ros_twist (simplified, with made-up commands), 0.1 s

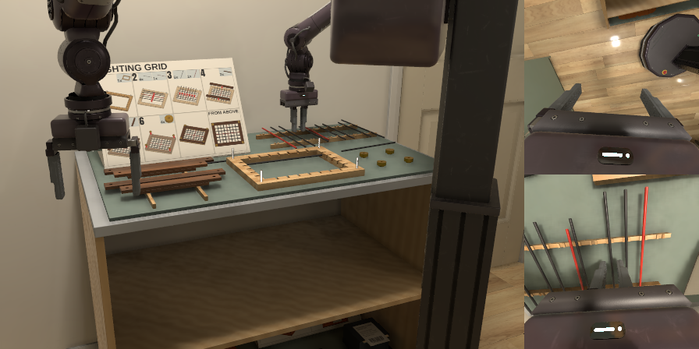R 389 -591 56, 0 0 -100, 73 68 0, 19. L 449 328 162, 0 0 -100, -88 -47 0, 110. Base. Camera -87 990 463, 34 -88 -32, -94 -35 0

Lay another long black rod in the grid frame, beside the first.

right_twist: {linear: {x: 0.002, y: -0.001, z: -0.060}, angular: {x: 0.00, y: 0.00, z: 0.00}}
right_gripper: {position: 0.019}
left_twist: {linear: {x: 0.000, y: 0.000, z: 0.000}, angular: {x: 0.00, y: 0.00, z: 0.00}}
left_gripper: {position: 0.110}
cmd_vel: {linear: {x: 0.000, y: 0.000}, angular: {z: 0.00}}
